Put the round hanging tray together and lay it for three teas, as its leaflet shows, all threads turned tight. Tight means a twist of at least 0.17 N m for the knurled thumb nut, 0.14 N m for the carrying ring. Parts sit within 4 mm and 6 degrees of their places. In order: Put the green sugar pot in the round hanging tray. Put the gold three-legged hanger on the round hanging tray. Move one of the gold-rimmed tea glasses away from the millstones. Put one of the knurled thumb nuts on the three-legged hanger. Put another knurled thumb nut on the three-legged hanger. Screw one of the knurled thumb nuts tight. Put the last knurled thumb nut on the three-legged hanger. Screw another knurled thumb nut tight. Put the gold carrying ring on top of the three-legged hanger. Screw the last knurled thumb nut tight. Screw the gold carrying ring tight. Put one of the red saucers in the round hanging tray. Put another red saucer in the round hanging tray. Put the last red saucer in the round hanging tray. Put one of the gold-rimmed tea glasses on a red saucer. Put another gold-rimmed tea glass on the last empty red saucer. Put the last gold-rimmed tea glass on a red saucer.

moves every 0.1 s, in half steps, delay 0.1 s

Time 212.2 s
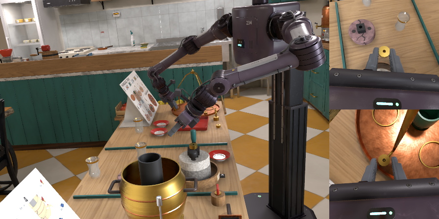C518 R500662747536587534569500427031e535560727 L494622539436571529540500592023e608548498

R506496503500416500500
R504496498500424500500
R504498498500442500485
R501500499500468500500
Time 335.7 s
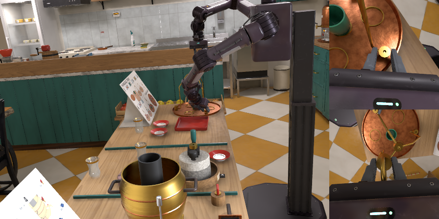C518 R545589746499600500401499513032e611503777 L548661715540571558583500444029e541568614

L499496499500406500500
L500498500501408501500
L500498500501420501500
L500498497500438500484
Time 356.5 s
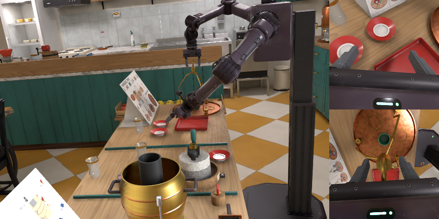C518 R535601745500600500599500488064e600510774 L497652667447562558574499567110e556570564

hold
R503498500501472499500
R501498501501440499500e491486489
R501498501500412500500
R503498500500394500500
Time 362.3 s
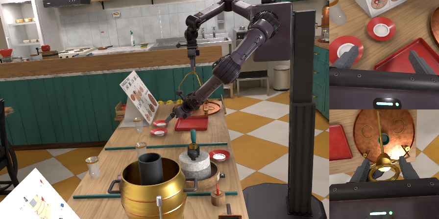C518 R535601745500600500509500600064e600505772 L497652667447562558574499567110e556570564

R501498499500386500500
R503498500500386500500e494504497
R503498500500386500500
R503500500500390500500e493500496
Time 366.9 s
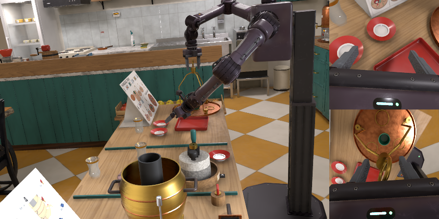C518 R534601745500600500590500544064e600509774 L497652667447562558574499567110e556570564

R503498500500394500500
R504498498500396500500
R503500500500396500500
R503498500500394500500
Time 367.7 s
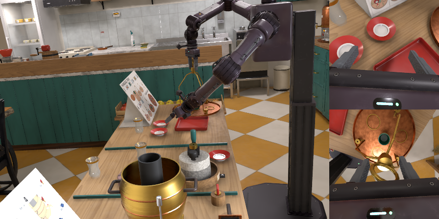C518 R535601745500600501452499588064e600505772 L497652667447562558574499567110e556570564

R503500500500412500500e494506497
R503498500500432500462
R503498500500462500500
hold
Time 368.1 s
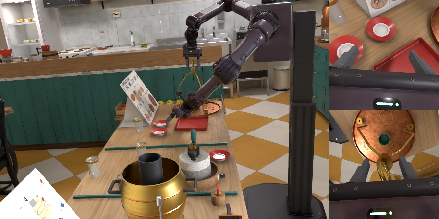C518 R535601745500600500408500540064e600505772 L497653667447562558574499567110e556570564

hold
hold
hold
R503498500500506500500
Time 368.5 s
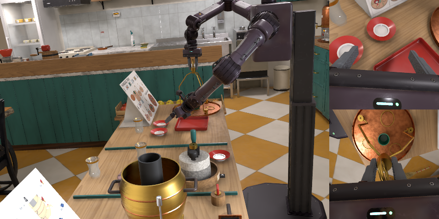C518 R534601745499600500406499535031e600505771 L497652667447562558574499567110e556570564

R503498500500528500500
R503498500500552500492
R503498500500578500500
R503498500500596500500
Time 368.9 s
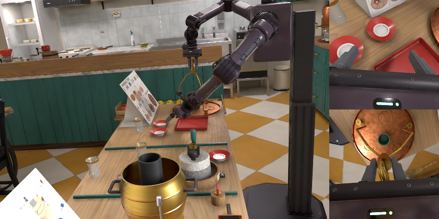C518 R534601745500600500416499554031e600506772 L497652667447562558574499567110e556570564

R504498498500602500500
R504498498500604500500
R504498498499604501500e494514503
R504498498499604501500
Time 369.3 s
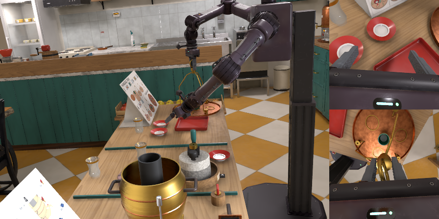C518 R534601745500600501476499597031e600510774 L497652667447562558574499567110e556570564

R504498498500604500500e494496495
R504498498500604500500
R504498498499604501500e496504499 L501498499
R504498498499604501500e496496496
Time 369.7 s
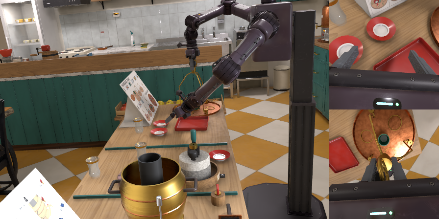C518 R534601745500600501553499585031e600511774 L497653667447562558574499567110e556570564

R503498497499604501500
R503498497499600501500e497506500
R503498497499586501500e494496495
R503498497500568500500
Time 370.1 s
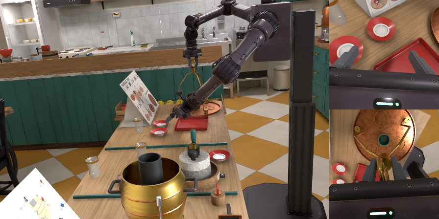C518 R535601745500600500597500523031e600511774 L497653667447562558574499567110e556570564

R503498497500550500500
R503498497499536501500
R503498497499536501500e499500499
R503498497500542500500
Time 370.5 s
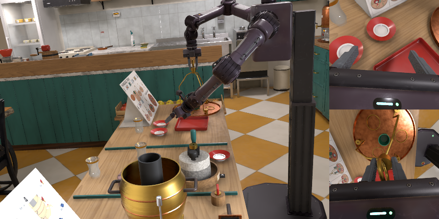C518 R535601745500600500598500483031e600511775 L497652667447562558574499567110e556570564

R503498497501546501500
R503498497500546500500e493494493
R501498499500540500500
R503498500500532500532
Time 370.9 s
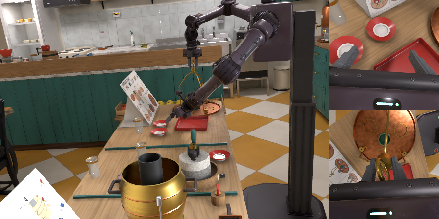C518 R535601745500600500588500452032e600511774 L497652667447562558574499567110e556570564

R503498500
R503498500500506500500
R503498500
hold
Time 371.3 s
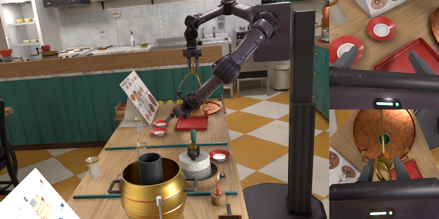C518 R535601745500600500580500440048e600511774 L497652667447562558574499567110e556570564

hold
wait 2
R503486500 L492500488499498501500
R503470500e501482493 L481502474499492501500
R503452497e504462487 L469504457499486501500
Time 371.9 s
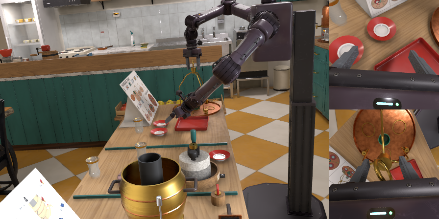C518 R535600745500600500580500440064e600511774 L496653666447562558573500568110e556570564

R503440497e506456484 L460508446500482500500
R503436497e505458483 L454510441501480501500
R500440494501496499500e499456475 L458514442501482501500
R489452476507484495500e476456456 L467512456500486500500
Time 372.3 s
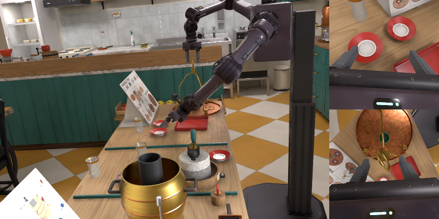C518 R535588745500600500580500440064e602502772 L487655655440562551564500577110e558569562

R478468456512470492540e449458431 L478510471500492500500
R465482438519458491540e430460408 L488506483
R456494432522452491540e426462385
R451512444524448492540e432478385
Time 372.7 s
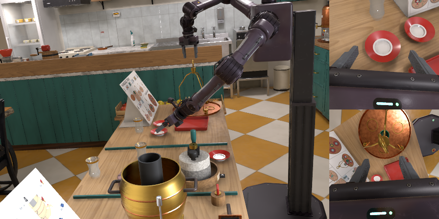C518 R530581737504599510591501458064e594492758 L482657648436561547559500581110e558570562

R446526461523446496540e440500400
R444540478521444498529e445524427
R442552492521444501500
R436562504519444504500e456546459
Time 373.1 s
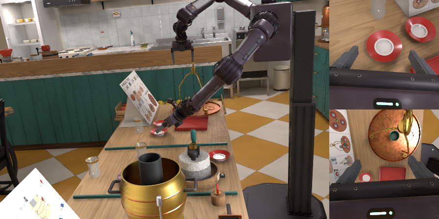C518 R517586726501596528600500498109e581491737 L482657647436561547559500581110e558570561

R432566508519444506500e460560482
R431570510519444509500e460574499
R430570508520446511500e465582506
R427568506522446515500e471582508
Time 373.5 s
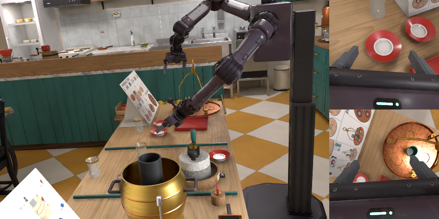C518 R502601727483591539592500540110e572502732 L482657648436561547559500581110e558570562

R422566502521446519500e476582511
R421562497521450522500e483580509
R425556496519456523500e488582510
R437540494515464522500e493564510
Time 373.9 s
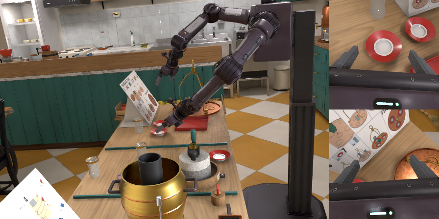C518 R484615727457581541569500573110e567519733 L482657648436561547559500581110e558570561

R456526497511476518500e499546507
R477512501506488511500e499532504
Re502518504
hold
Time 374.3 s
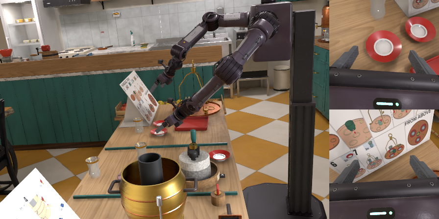C518 R473622725441571538553499585110e566529734 L482657648436561547559500581110e558570561

hold
hold
hold
R504500504
hold
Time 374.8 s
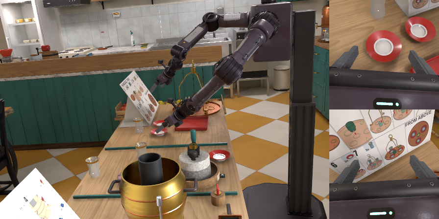C518 R473622725440571538553500585110e566530735 L482657648436561547559500581110e558570561

R504500504 L503496503
hold
L501498501
hold
L496504504
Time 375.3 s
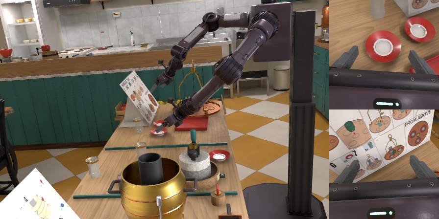C518 R474623726440571538553500585110e566530736 L482657648436561547559500581110e558570561

L488514510499498501500
L479522516
L475526521
L477522519
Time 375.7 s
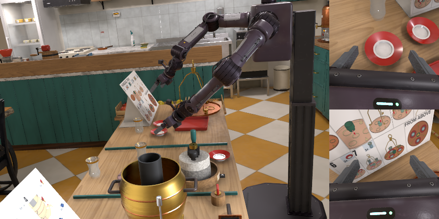C518 R474623726440571538553500585110e566530736 L479660650436561546558501581110e557572565

L482518516
L488510510
L495502506
hold
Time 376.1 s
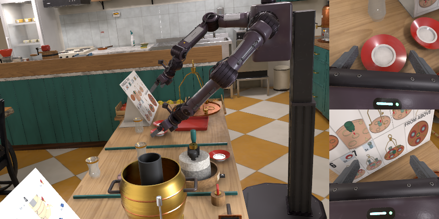C518 R473623726440571538553500585110e566530736 L474665653436561546558501581110e555576572

hold
L503498500500500500479
hold
hold
hold
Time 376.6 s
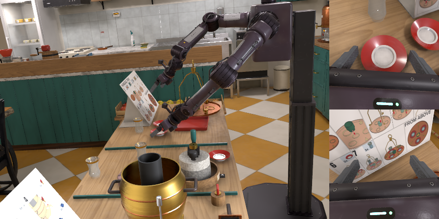C518 R474623726440571538553500585110e566530736 L474665653436561546558500581110e555576572

hold
hold
L504498501500500500493
L504498501500500500504
hold
L501498501
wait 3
R507512487499488501500 L501488501
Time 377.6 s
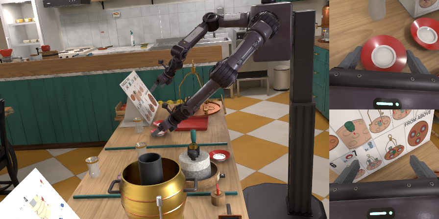C518 R474622726440571538553500585110e566530736 L474665653436561546558500581094e555576572

R510526471499476501500e505516521 L503476500
R514540456500466500500e510538534 L504468493
R517550440500456500500e514548538 L509466484500502500500
R521560430500448500500e517554535 L521474460501504499500
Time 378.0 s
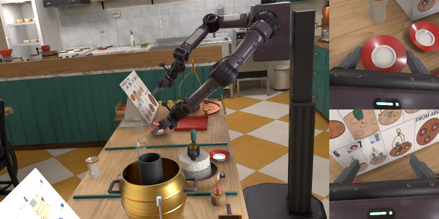C518 R475628719435571527539500592110e568533740 L474661653436561546558500581094e555574569

R521562427499446501500e517556526 L529482437501506499500
R524564424499446501500e516558518 L533492429500508500500
R524562424500446503500e511556502 L530492438500508500500
R523560428499446501500e508554494 L526494451500510500500
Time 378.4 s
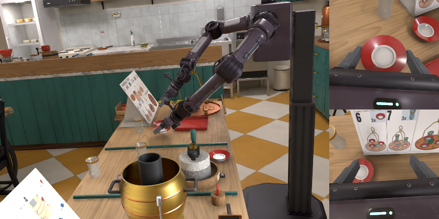C518 R479642703430571500500500600110e571544746 L479657640438562548562500579094e559567559

R523556434499450501500e510554490 L521492462500512500500
R521546448499460501500e506544484 L521494468500512500500
R516530463499470501500e504532484 L520494469500510500500
R509514481500484500500e502520491 L513496480
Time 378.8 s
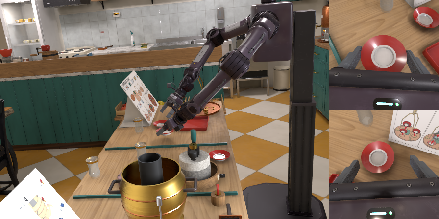C518 R483654689433570475465500594110e573555745 L484656631442562553568500574094e563562552

hold
hold
hold
R493512496
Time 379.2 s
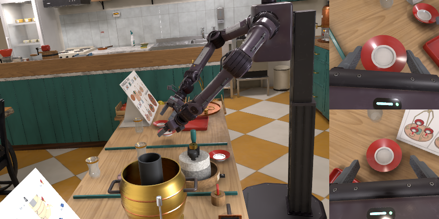C518 R484656687435571471459500591110e574557744 L485656628444562555569499572094e564561550

R481524491499502499500
R475528488 L503498500
R474528490
R480524492
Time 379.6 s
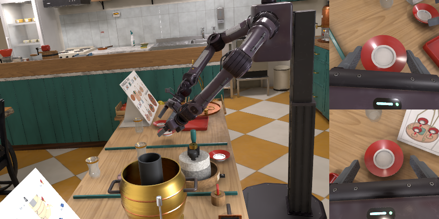C518 R480661685436571471459501591110e573561738 L485656628444562555569500572094e564561550

R487516493
R494506497
hold
hold
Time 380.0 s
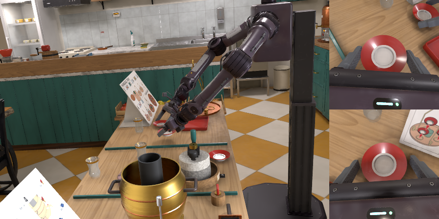C518 R476665683436571471459501591110e573566731 L485656628444562555569499572094e564561550

R504498501500500500479
hold
hold
hold
hold
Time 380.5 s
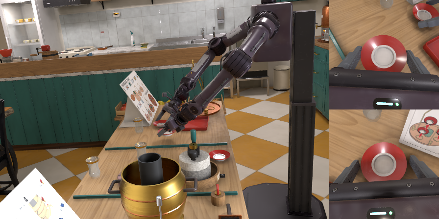C518 R476665683436571471459501591101e573566731 L485656628444562555569499572094e564561550

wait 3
R501496501499500501494
L504498504
R503486503501500501500 L511494521499504501500
R503470503 L519490542499508501500
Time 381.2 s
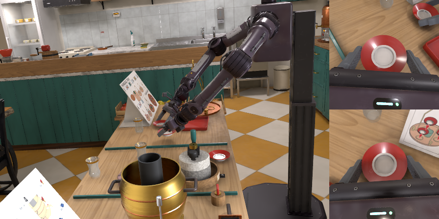C518 R476665683436571471459501591093e573566731 L485656628444562555569500572094e564561550

R497454506 L528488567499512501500
R491440513 L534486584500514503500
R480424525 L538484592501516501500
R469410534 L540486595500516500500
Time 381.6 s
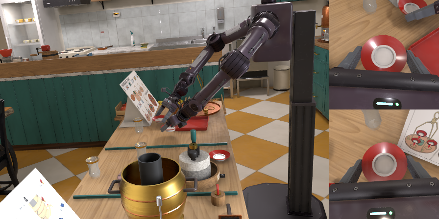C518 R475656684435571471459500591093e571560736 L491654642448562559575501566094e562563553

R466406540500496500500 L542488596500516500500e472514536
R466408545500492500500 L542490596500518500500
R469412551500486500500 L540492595500516500500
R470414554500482500500 L542494596500516500500
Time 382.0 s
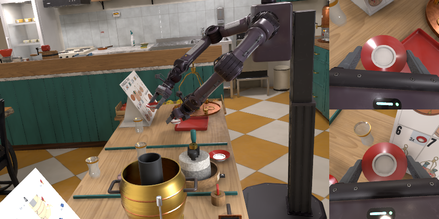C518 R467637693436571469457500590093e570548743 L499652663456561565583501556094e557566560

R467416554499482501500 L542496596500516500500
R467422551499482501500 L542498593500518500500
R473436541500484500500 L542502593500518500500
R481454526500488500500 L542504593500518500500
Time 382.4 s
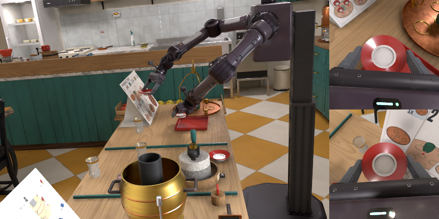C518 R460619704441570461445500583093e570539746 L508651684464562570589501545094e552571571

R492476512 L543504592500518500500
L540504583500516500500
L532502568500514500500
L525502550500510500500
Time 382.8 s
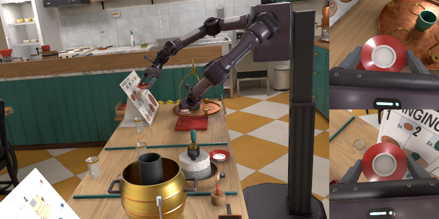C518 R456613708443570457440500580093e570537744 L516653704474562574595500533094e549576585

L512500525500506500500
L506498505
hold
hold
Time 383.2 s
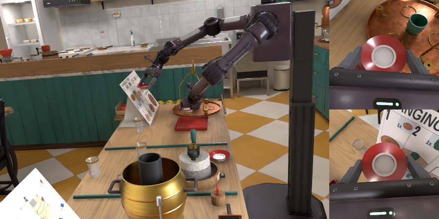C518 R456613708443570457440500580093e570537745 L519653711478562576596500527094e548577590

hold
hold
hold
R504496498 L503500497
hold
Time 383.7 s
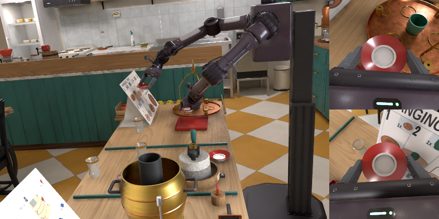C518 R456613708443570457440500580093e570537745 L519653711478562576596500528094e548577590

hold
hold
L504502520
L504506539
L506510552
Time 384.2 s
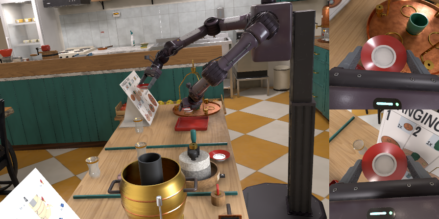C518 R456613708443570458440500580093e570537745 L519654712478562576596500528094e548578592

L506512555
L508510556
L506510552
L506512538
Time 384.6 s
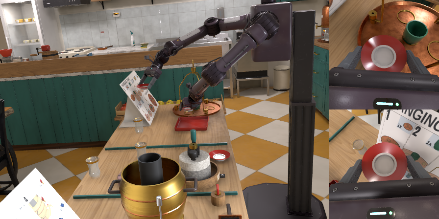C518 R456613708443570457440500580093e570537745 L520657724478562576596500527094e549581604

L504514523
L502516507
L501518499
L503518497
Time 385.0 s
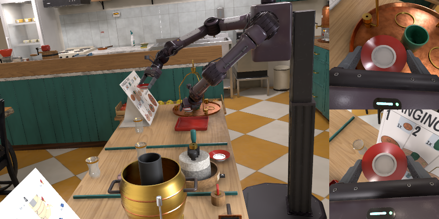C518 R456613708443570457440500580093e570537745 L521660730478562576596500527094e550582611

L503516500500500500514
L501508499
hold
hold
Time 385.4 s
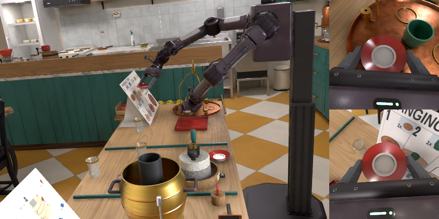C518 R456613708443570457440500580093e570537745 L521664730478562576596500527094e551584613

hold
hold
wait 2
L505488491
L506478481
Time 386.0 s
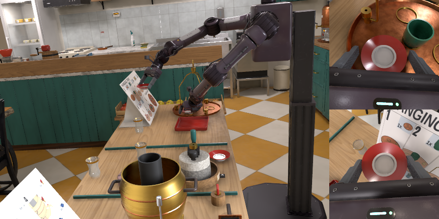C518 R456613708443570457440500580093e570537745 L521664730478562575596500528108e551584613

L506468473
L504462463
L498456449
L492452435500498500500
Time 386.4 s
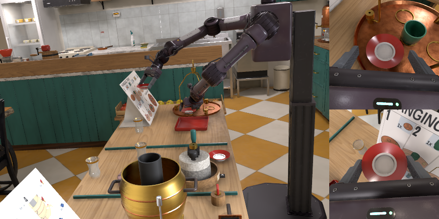C518 R456613708443570457440500580093e570537745 L522657723478562575596500528108e549581604

L491460418500488500500
L496474407501480499500
L503486399501472499500
L506496399500466500500
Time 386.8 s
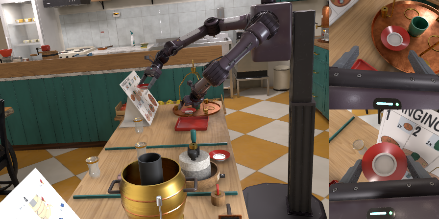C518 R456613708443570457440500580093e570537745 L520649704470562573592500538108e549577586

L508504403500464500500
L509506405500462500500
L507506401497462500500
L507506398497464500500
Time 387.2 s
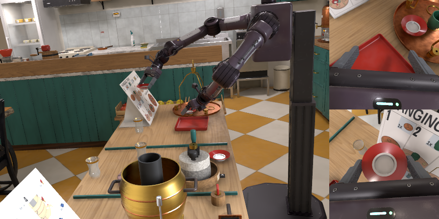C518 R456613708443570457440500580093e570537744 L521650682452562561578499562108e556576570

L506504394499464499500e528482452
L504504389497464497500
L503500388497466497500
L504502389498466496500
